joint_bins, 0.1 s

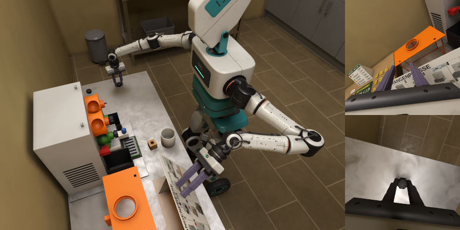R joints 62 50 -74 37 84 -72 -111, 511 -558 17, 0 0 -100, -99 -11 0, 33. L joints 100 116 -94 138 48 -51 -164, 435 494 349, 84 23 -50, -6 -86 -50, 52. Torso joints 362. Base. Camera 598 834 1190, -23 -62 -75, -94 34 0

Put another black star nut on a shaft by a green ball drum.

131 132 123 136 130 127 133 46 128 128 128 128 128 128 128 104 128 128 128 128
